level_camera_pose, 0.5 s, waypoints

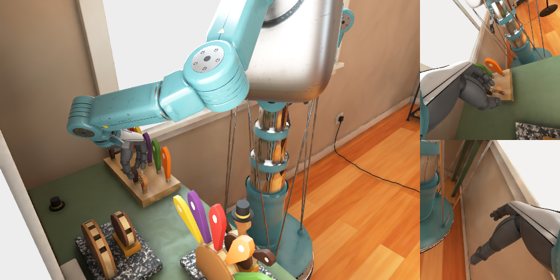R 296 644 1246, 0 100 0, -100 0 5, 96, tips 15 -12 123, 21 106 124, 4 106 125. L -203 448 629, 0 100 0, -32 0 -95, 32, tips 15 -23 124, 21 -71 126, 4 -70 125. Base. Camera 1336, -1 50 86, 100 2 0
R574661562500600500400500505096t500500500i500500500m500500500 L449612407500600500468500405032t500500500i500500500m500500500 B500500500

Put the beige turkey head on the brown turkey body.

L450614415500600500424500435032
